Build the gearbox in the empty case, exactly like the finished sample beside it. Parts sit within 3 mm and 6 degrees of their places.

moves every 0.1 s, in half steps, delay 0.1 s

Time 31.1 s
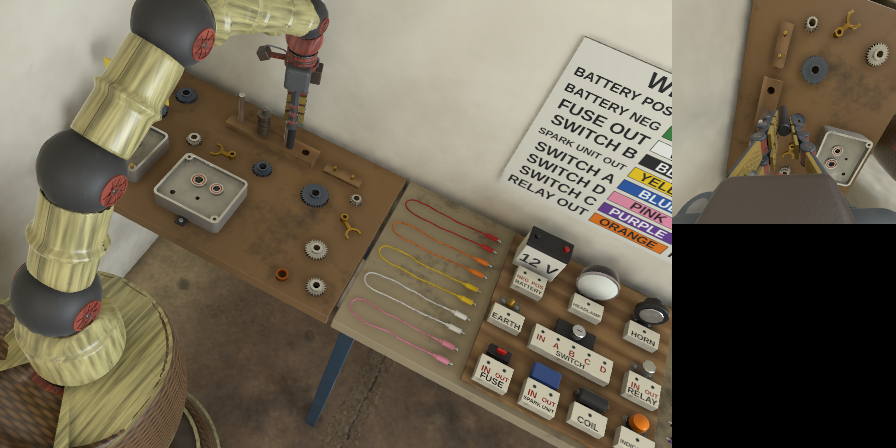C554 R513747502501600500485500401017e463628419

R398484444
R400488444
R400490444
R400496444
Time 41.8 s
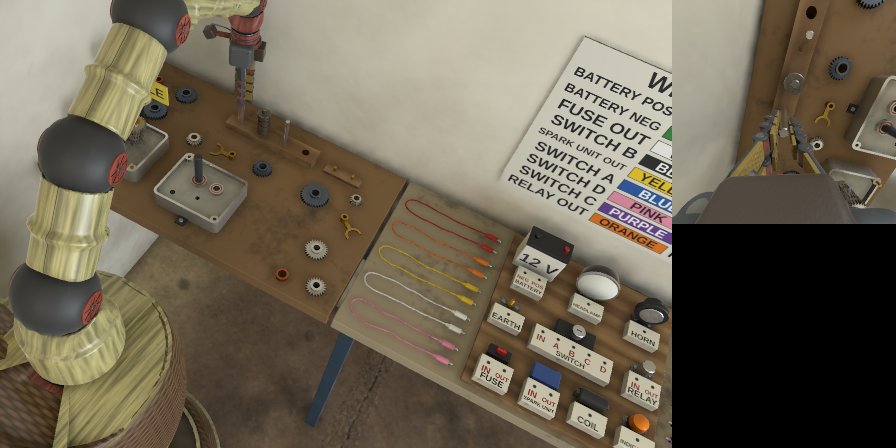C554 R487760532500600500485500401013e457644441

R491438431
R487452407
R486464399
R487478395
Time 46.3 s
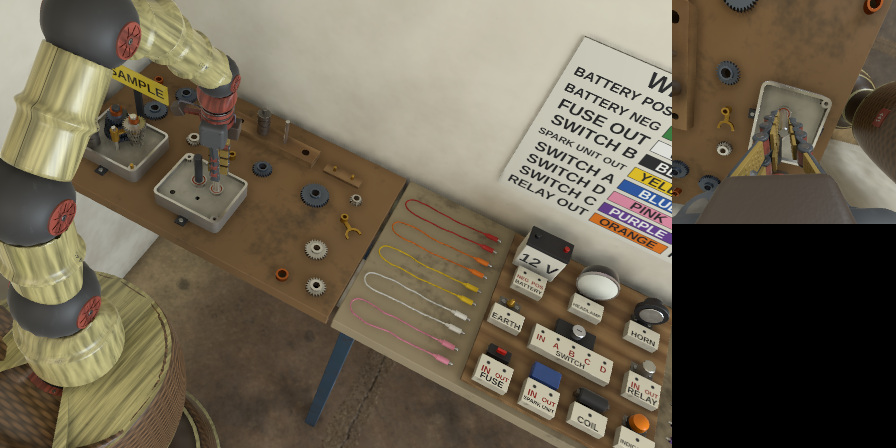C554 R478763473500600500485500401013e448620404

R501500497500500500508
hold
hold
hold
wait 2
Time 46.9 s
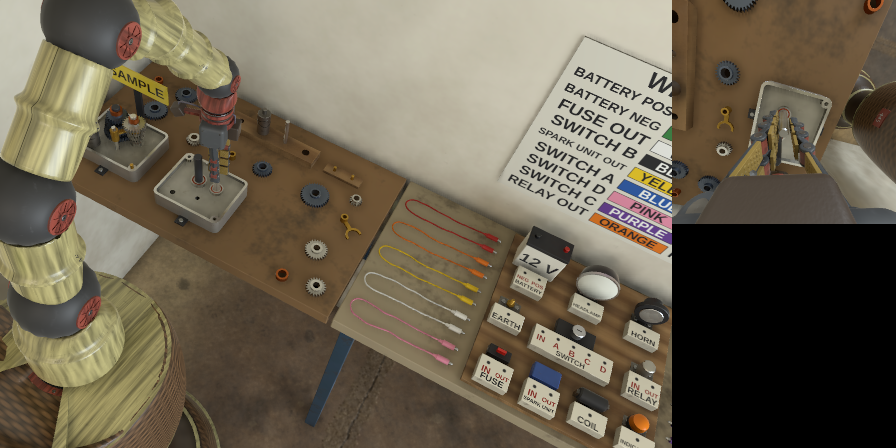C554 R478764473500600500485500401021e449620405

hold
R501490497
R501480497
R501460497
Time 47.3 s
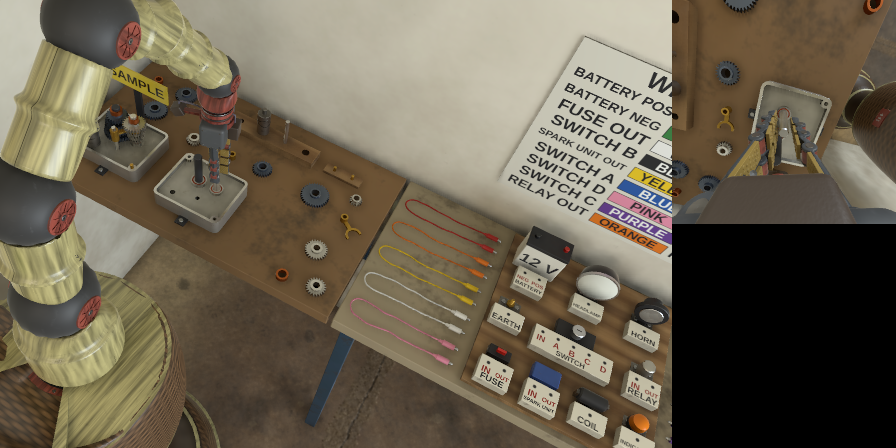C554 R478763473500600500485500401021e449620404

R502438499
R516428516500504500505
R537436540500508500500
R557454561498512501500
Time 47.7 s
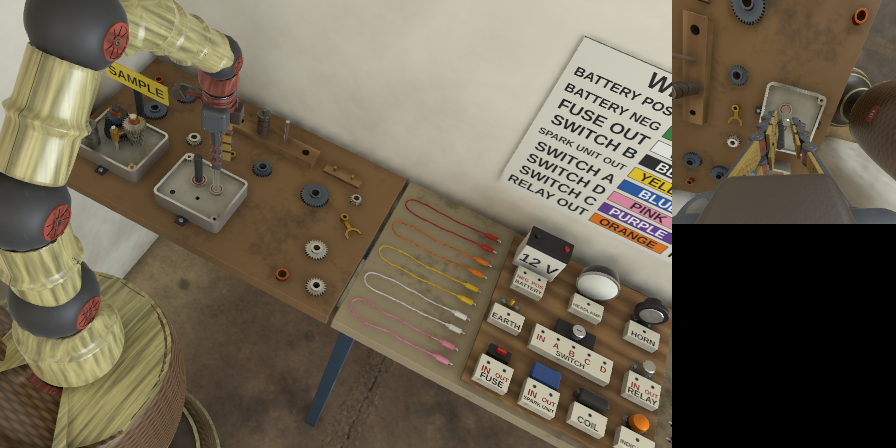C554 R480751474500600500483500401021e446617400

R567472572498514501500
R569484576500516500500
R568492574502516499500
R568494574502516499500
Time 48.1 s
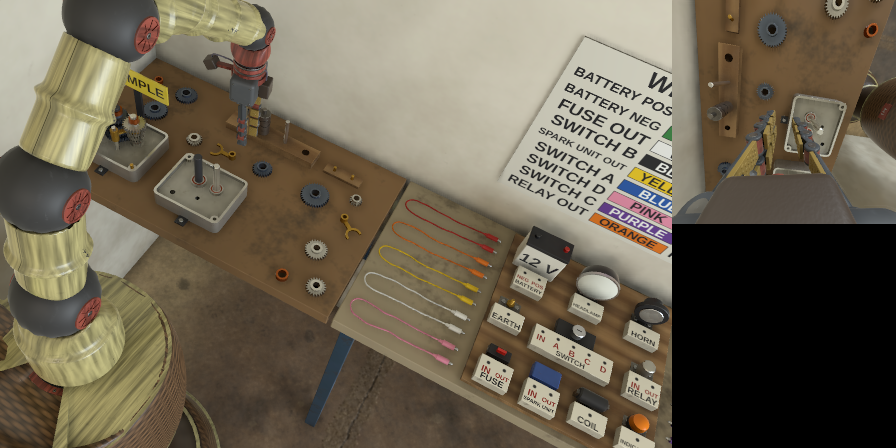C554 R494746490499600499473499404026e453621409

R568500574502518499500
R569506576501518497500
R568514574501516497500
R561522568502512499500
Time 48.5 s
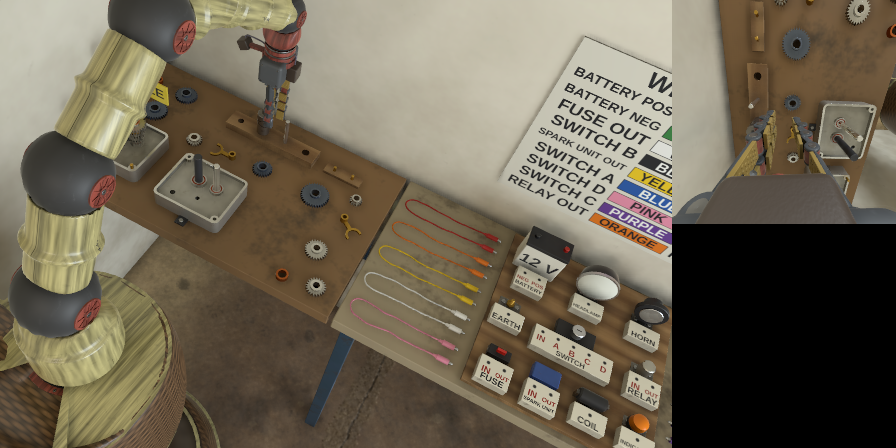C554 R508747506499600499462499408026e462630422

R553534556504510499500
R536538538504508499500
R519532517
R506518504501502497500
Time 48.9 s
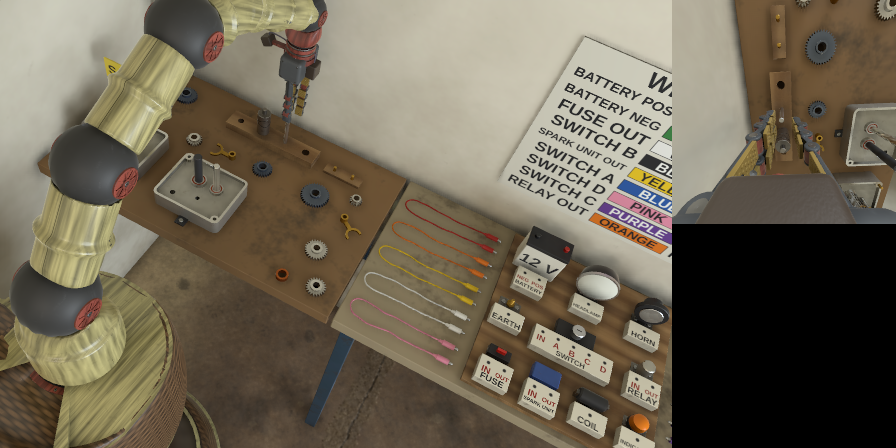C554 R518755517499600500455499410026e470642433

R501506497
hold
hold
R501508496
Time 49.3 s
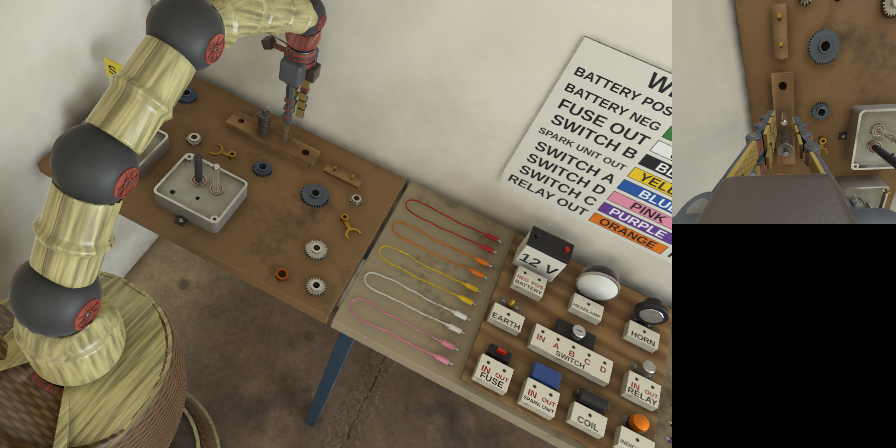C554 R518756517500600500455500411026e470643434

R499522496
R499540496
R499548498
R501544496
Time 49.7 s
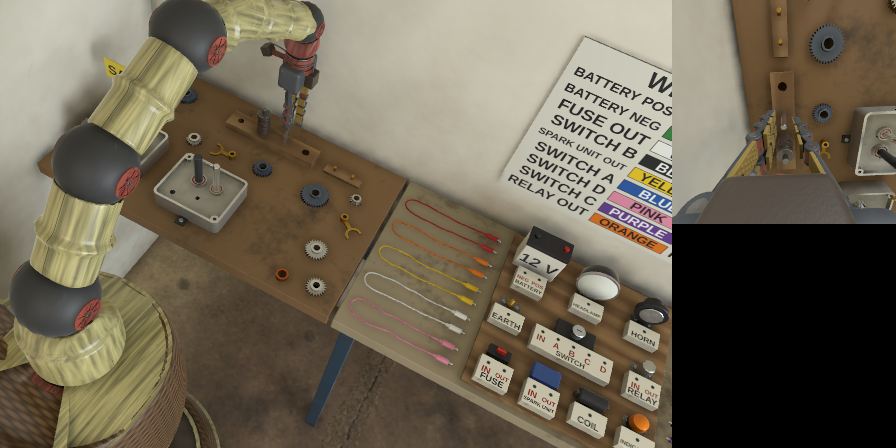C554 R518764517500600500455500411026e472646436

R501530497
R501512497
hold
hold
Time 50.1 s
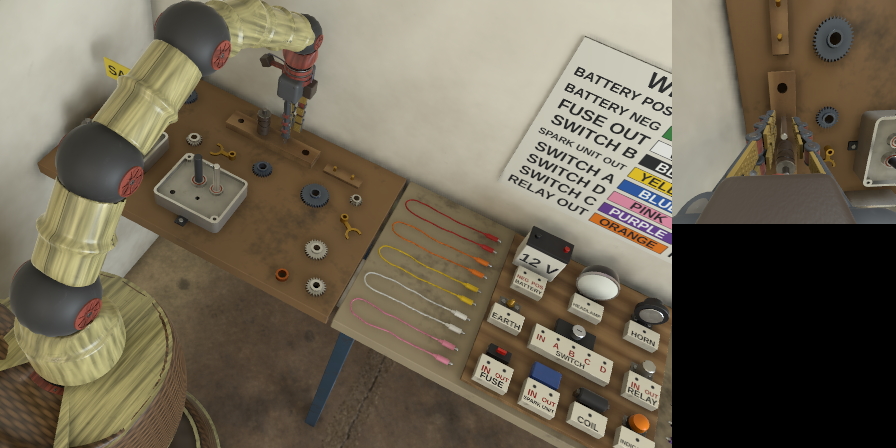C554 R518768517500600500455500411026e472648437

R501496496502500499474
hold
hold
hold
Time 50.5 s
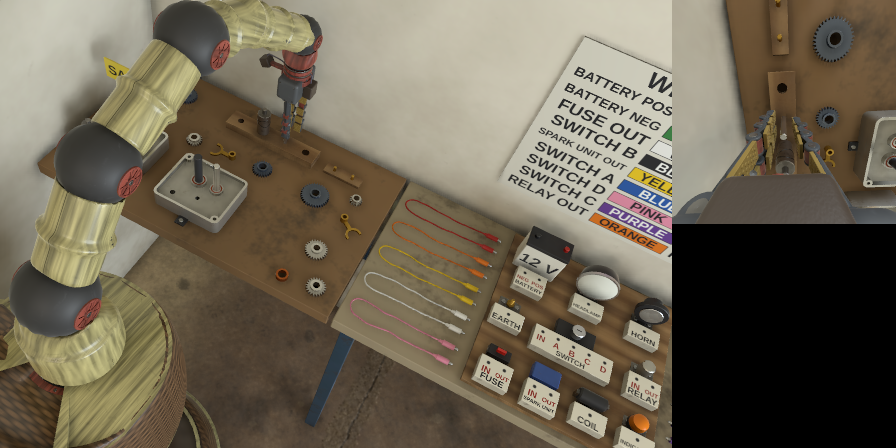C554 R518768517501600500455501411025e472647436

R499498498
hold
hold
hold
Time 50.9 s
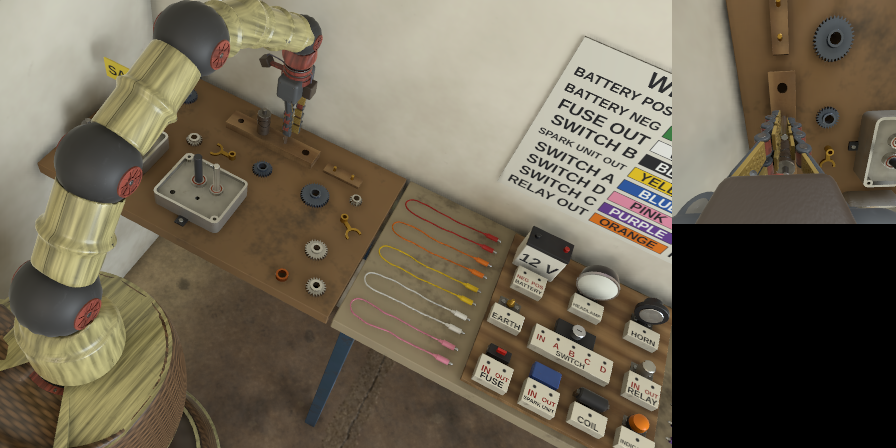C554 R518768517501600500455501411009e472647436

hold
hold
hold
hold
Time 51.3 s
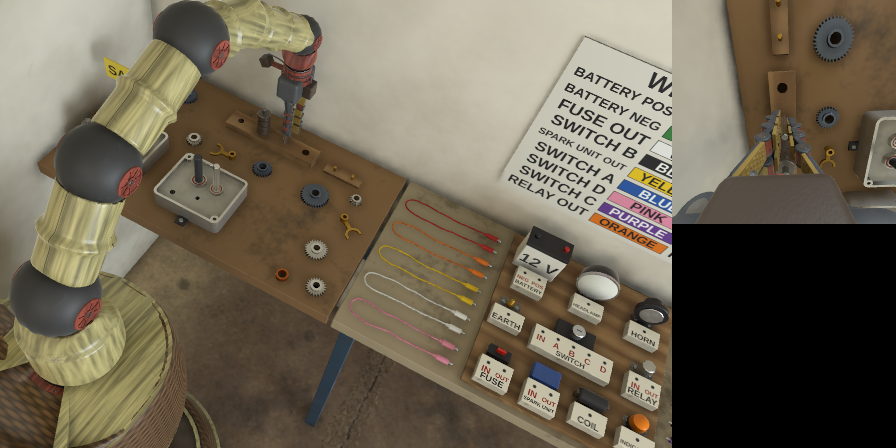C554 R518768517501600500455501411008e472647436

R501484497
R501468496
R495444493
R488428485
R471418466499500503500
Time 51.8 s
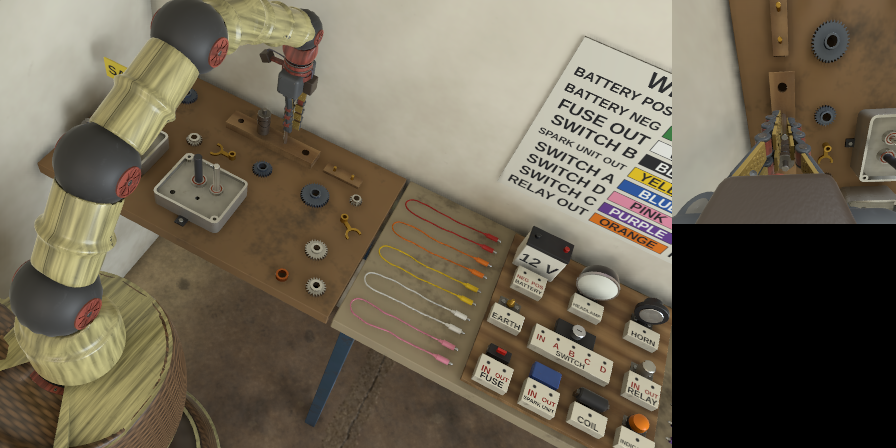C554 R518763517501600501455501411008e471644434

R455420448
R441426434
R435434427
R433442424498500501500
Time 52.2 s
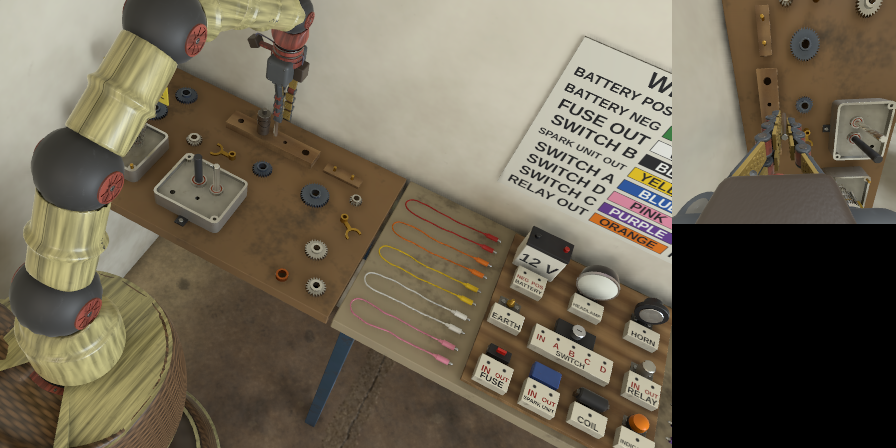C554 R507746506500600501455501411008e461628420

R433448422
R433450422
R430454420
R427464417
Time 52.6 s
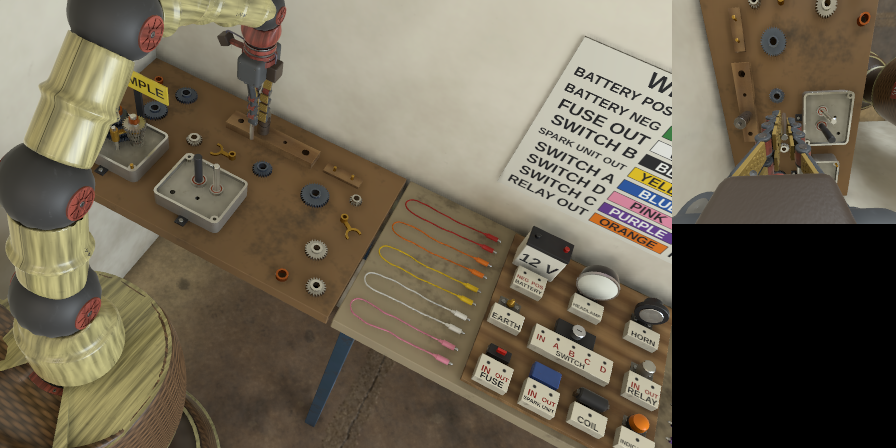C554 R495737492501600501455501411008e453619408

R426476415
R427498417
R431522422
R442558436
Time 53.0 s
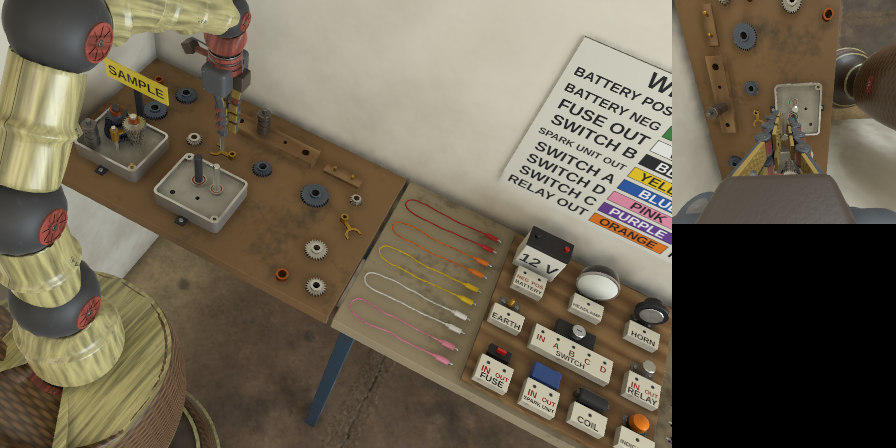C554 R480732476501600501455501411008e443612391

R458580451
R474594467
R487588481
R494566489502500499500
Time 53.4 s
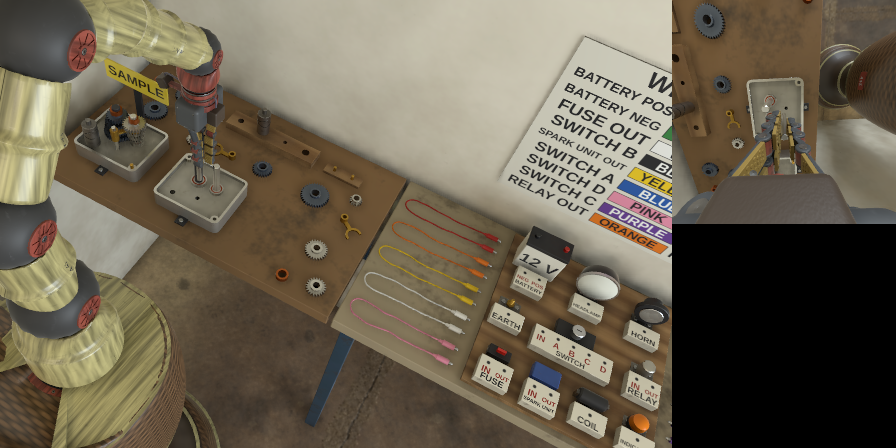C554 R470748466500600500455500411008e441613390

R498538494
R499514496
hold
hold
